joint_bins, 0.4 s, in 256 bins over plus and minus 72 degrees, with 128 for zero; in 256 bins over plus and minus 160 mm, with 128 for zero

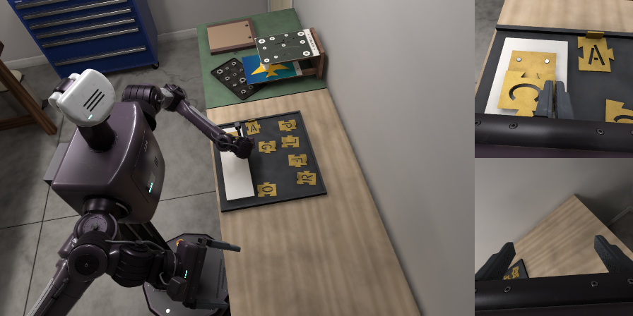R joints 73 106 -20 143 -74 14 -14, 404 -309 1432, 79 11 -60, -20 -88 -42, 110. L joints -5 48 -35 103 21 -109 -65, 325 423 950, -19 70 -68, 97 22 -5, 3. Torso joints 918. Base. Camera 523 -518 2194, -13 56 -82, 99 8 -10

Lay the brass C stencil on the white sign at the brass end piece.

128 128 128 128 128 128 128 255 128 128 129 128 128 128 127 1 128 128 128 128
